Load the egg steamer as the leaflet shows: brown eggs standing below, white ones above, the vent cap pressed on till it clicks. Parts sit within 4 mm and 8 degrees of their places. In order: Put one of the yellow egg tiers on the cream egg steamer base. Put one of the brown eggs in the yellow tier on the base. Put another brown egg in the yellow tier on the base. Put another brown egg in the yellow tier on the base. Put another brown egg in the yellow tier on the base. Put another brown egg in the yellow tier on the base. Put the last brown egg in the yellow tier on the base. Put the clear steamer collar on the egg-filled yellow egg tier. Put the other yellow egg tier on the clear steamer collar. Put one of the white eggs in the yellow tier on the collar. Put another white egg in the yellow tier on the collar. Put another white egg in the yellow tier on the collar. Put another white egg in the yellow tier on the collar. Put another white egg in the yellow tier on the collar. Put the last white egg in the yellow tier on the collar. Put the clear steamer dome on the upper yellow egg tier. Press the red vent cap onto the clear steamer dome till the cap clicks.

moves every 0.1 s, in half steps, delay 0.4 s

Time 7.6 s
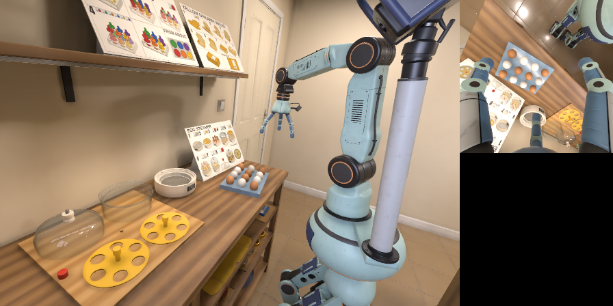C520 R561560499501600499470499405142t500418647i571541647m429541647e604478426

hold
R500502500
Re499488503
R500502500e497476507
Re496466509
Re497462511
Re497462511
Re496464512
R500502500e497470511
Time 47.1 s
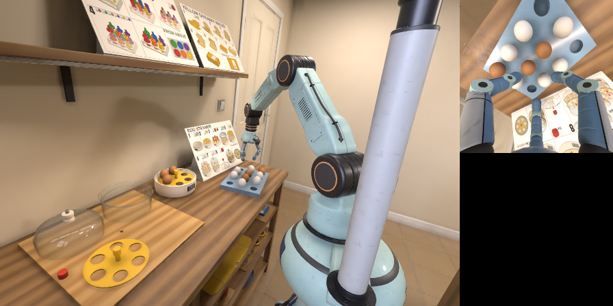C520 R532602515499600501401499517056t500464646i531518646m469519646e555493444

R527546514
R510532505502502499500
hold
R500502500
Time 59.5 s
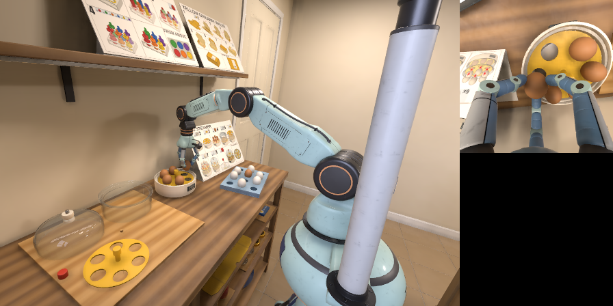C520 R451610492501600499407500464036t500473646i522513646m477513646e514523438

hold
R501518502
R501534502
R500532500
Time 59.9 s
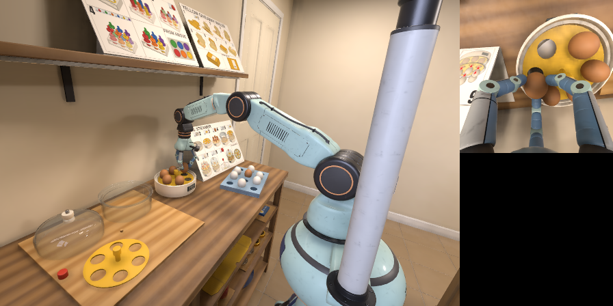C520 R449612492500600500407500463036t500473646i522513646m477513646e513525438

R500518500
R500508500t500509497i489495496m511493496
R500502500t500507498i491496497m509494497
hold
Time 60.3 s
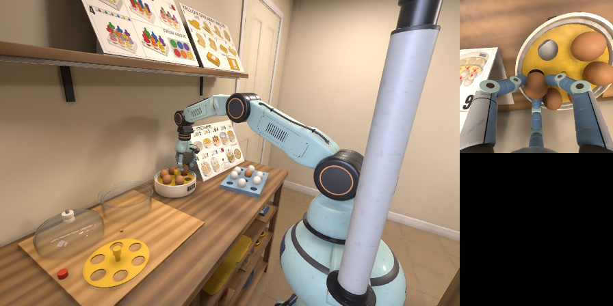C520 R449616492500600500407500463036t500473646i522513646m477513646e512527439

Rt500507497
R500502500t500506498i494497497m507495497
Rt500502499i498499499m502498499
R500504500t500499500i501501500m499501500
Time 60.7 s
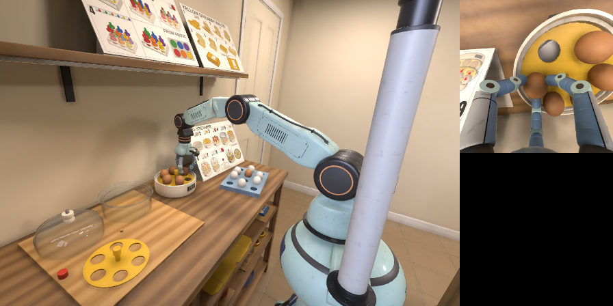C520 R449618492500600500407500463037t500473647i522513646m477514647e512528439

R500502500t500497500i503502500m497502500
R500498500t500495500i504502500m496502500
R500486500t500491500i508504500m492504500
R501470502t500493500m494503500
R508450502t500497500
R520438506
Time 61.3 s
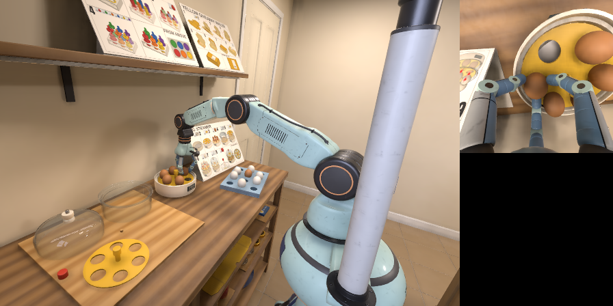C520 R449619492500600500407500463041t500471646i524514646m475515647e512528439

R548438513500504500500
R576448522500506500500
R593462526500506500500
R598478527499506498500
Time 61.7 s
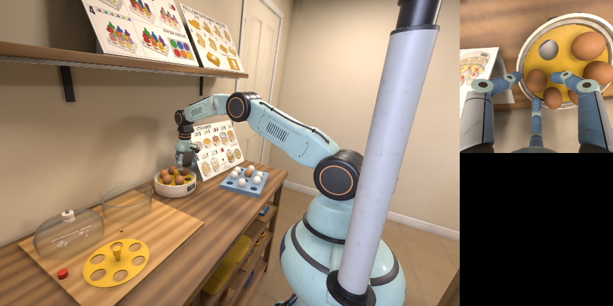C520 R450612493500600500407500463056t500463647i531518646m469518647e513524438

R600488530499506498500
R600494530501506497500
R600498530501506497500
R602500529500506500500
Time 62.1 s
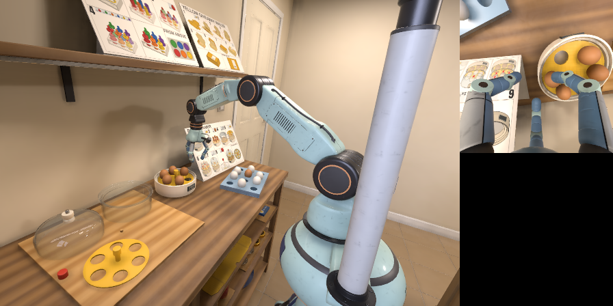C520 R465601497499600500406499467057t500464647i531518646m468518647e523510438

R599500529500506500500
R602500529499506498500
R603506531499506498500
R603512531502506499500
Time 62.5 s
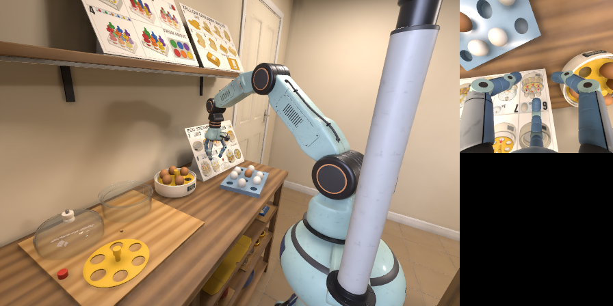C520 R487599503500600500404500471057t500464647i531518646m468518647e534500439

R598520527501506497500
R594530527499506498500
R580546524500506500500
R561556519502506499500
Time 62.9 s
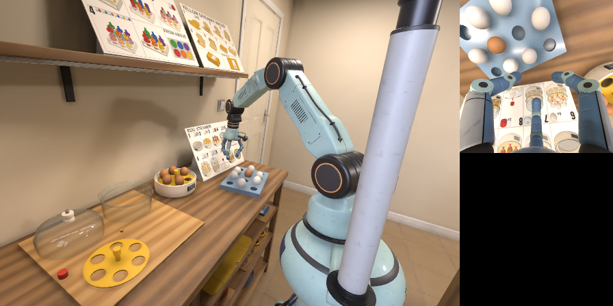C520 R509600510499600500403499476057t500464647i531518646m468518647e545496442

R537556510
R516546504
R505526501
hold
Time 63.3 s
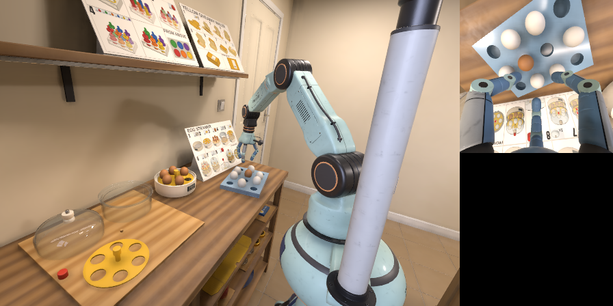C520 R529606516499600500402499480057t500464647i531518646m468518647e553496446

hold
hold
hold
R498524501t500505500i497498501m504497500
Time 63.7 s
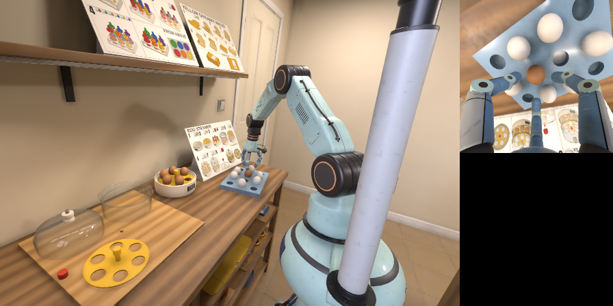C520 R534616517500600500402500481057t500464647i531518646m468518647e554500451

R498548501
R498550501t500505500i496498500m505497500
R500538500t500505500i495497500m505498500
R500520500t500505500i495497500m505498500
Rt500505500i496497500m505497500
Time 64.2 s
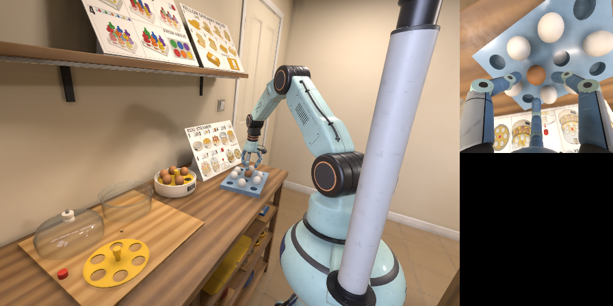C520 R534618517500600500402500481055t500465647i531518646m469518647e553501451

Rt500500501i495497500m504497500
Rt500499500i495497500m502499500
Ri495497500m500500499
Rt500506498i496498498m506496498
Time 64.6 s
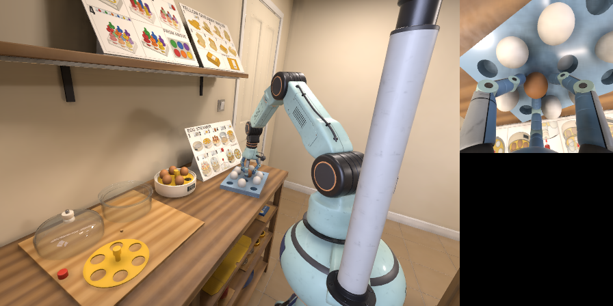C520 R534626517500600500402500481042t500472647i526515647m475515647e552506454

Rt500510497i491495496m511494496
Rt500510497i490495495m512493496
R500498500
R500486500
R499470498
R491450494m511494495
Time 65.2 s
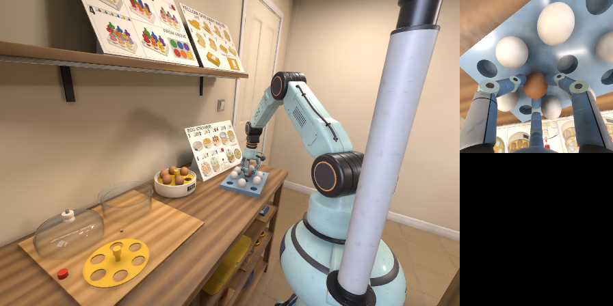C520 R534626517500600500402500481036t500473647i522512647m478513647e552506454

R477436488500496500500
R449438475500490500500
R423450462498486501500
R407464456497484499500
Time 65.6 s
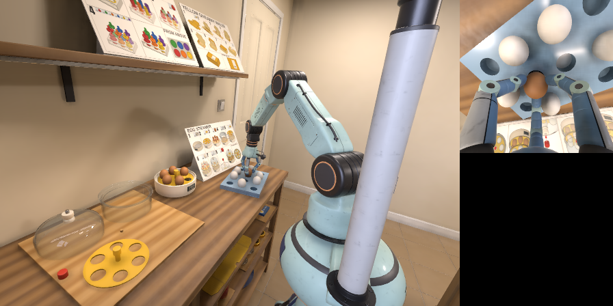C520 R534623517500600500402500481035t500473647i521512646m478513647e553504453

R402478454499484498500t500510497i489494495m512493495
R399486454500484500500t500508497i490495496m511494496
R401492453498484501500
R400494451498484501500
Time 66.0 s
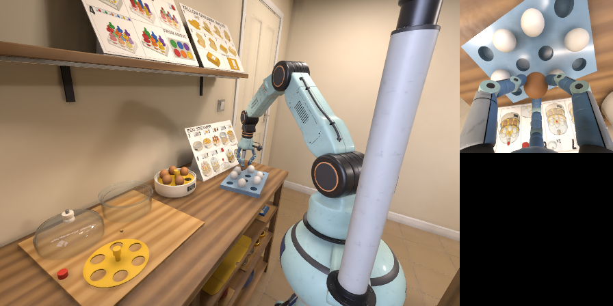C520 R524610512500600500403500475035t500473647i522512646m478513647e550497446

R400496451501484502500t500509497i490494496m512493495
R401496453501484502500t500508497i491495496m511494495
R401498453498484501500
R401500453498484501500t500509497i490494496m512493495
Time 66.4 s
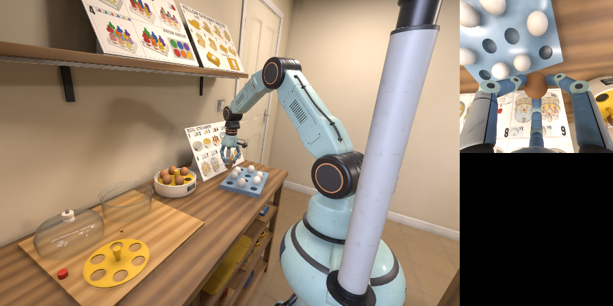C520 R503607502501600500407501464035t500474647i522513646m478513647e540496440

R404504453498484501500t500508497i490495496m510494495
R410510456501486502500
R420516460501488502500t500509497i489495496m511493495
R441524473t500510497i488494495m513492495
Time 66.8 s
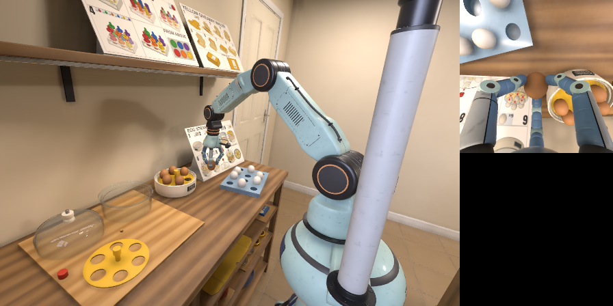C520 R481606491501600500412501453035t500474647i522513647m478514647e530499435

R466530486498496501500t500511496i486493494m514492494
R487520494t500510497i488494495m513492495
Rt500508497i490495496m511494496
R500498500501500502500
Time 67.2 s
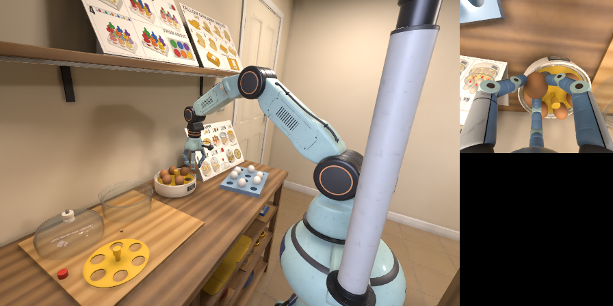C520 R461608482501600500418501443035t500474646i522513647m478514646e520506431

hold
Rm511493495
hold
hold
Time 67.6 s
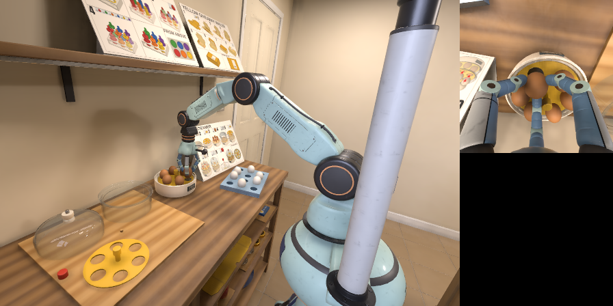C520 R456612479501600500419500442035t500474647i522513647m478514647e517510431

R501518502
R501532502
R501530502
R503520501
R502510499
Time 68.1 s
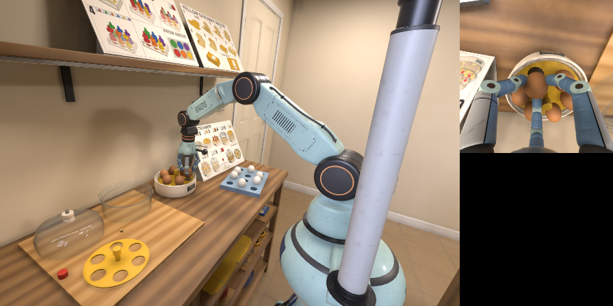C520 R456613480500600500419500442035t500474647i522513647m478514647e517509431

hold
R500502500
hold
Rt500506498i492496497m508495497
